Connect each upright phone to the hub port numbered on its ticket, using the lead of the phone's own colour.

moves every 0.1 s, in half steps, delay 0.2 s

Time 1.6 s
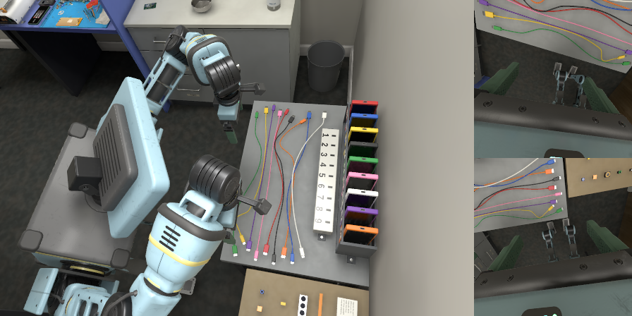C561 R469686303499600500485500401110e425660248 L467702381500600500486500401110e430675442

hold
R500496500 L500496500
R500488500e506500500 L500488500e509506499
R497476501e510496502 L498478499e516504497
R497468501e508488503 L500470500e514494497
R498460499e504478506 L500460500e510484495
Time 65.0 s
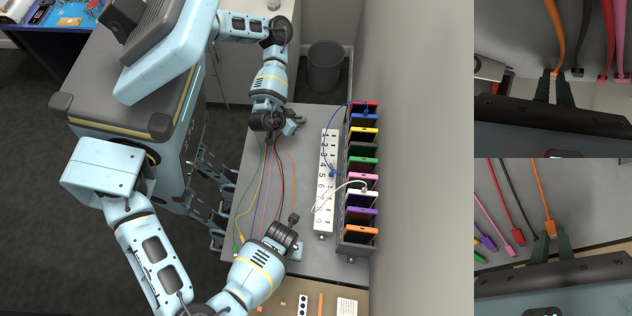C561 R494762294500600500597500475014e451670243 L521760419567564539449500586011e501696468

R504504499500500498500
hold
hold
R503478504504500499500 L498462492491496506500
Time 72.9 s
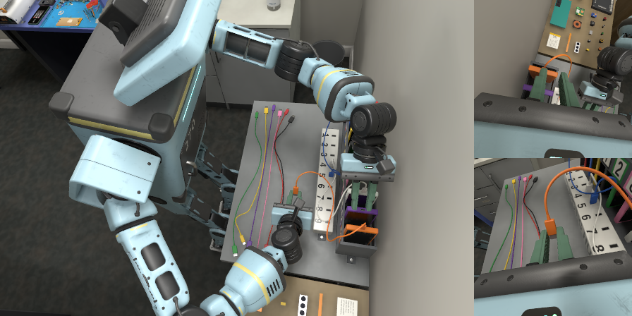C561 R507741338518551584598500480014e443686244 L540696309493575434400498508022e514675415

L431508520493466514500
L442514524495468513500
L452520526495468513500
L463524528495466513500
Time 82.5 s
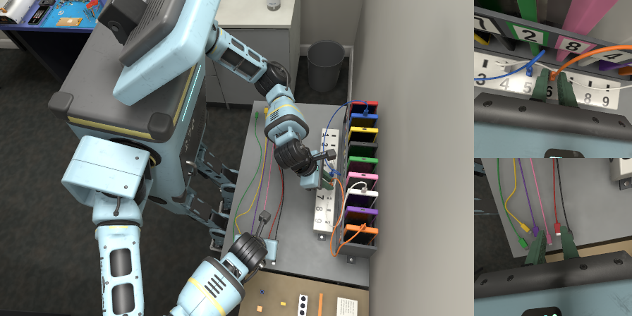C561 R479742301507595531598500480019e424664233 L535746346557582488479500402017e496710429

R503510493476500503500e540504508 L427454515509522502500e507496517
R503510493476498503500 L420466520511530504500e509494523
R503510493476498503500 L428478527513534504506e508494529
R503510493476498505500 L448492537513534505500
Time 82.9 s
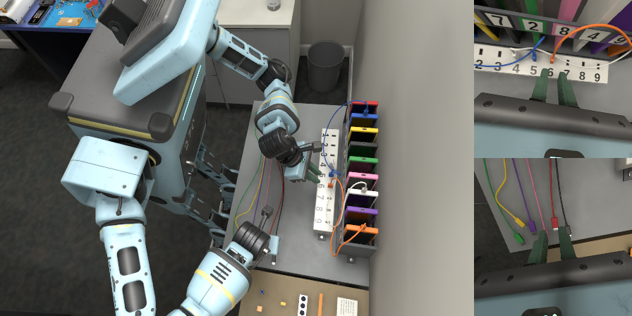C561 R480744299504599516598499481019e430665234 L523736349555582484468503405017e497709431

R503510495476498505500 L470502545514534507500
R505508495476500503500 L486508550513536505500
R505508493478500502500 L494510552513536505500
R503510493478498504500 L499512553513536505500
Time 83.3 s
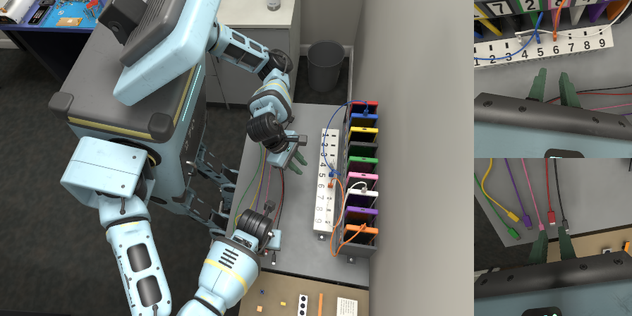C561 R481745298501600499598498482019e439667237 L513734357547586479445510417023e499708440

R503510493476498505500 L499510553513534505500
R503508493476500503500 L499510553514534507500
R503506493478500502500 L499510553514534507500
R503508493476498505500 L499512555513536505500e502464563
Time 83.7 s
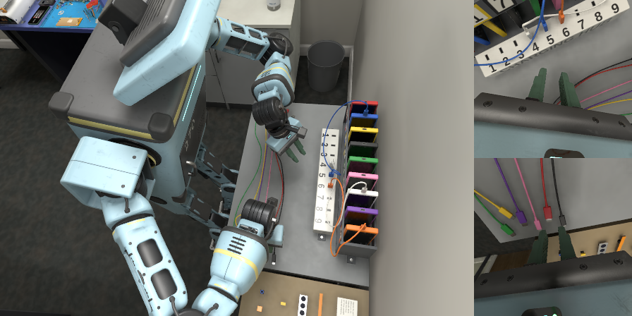C561 R482747297499598482599498483019e448670241 L513737369538590476424515436023e500704455

R503508495476498505500 L497512556513536505500
R503506495478498502500 L499510555513534505500
R503508493478500502500 L499510553513534505500
R503508493476500505500 L497510554513534505500
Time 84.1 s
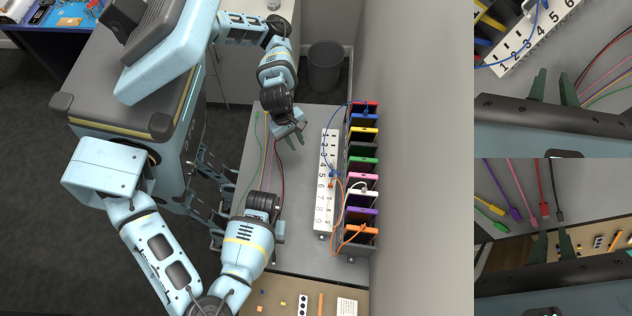C561 R482749295497594465599498485019e456672246 L512739381527593477410517460023e500697468

R503506495476498505500 L497510556513536505500
R503506495476498503500e535506532 L499510557513536505500
R503506495478498502500e540496535 L499510557513534505500
R505504495478500502500e542490538 L499510555513534505500
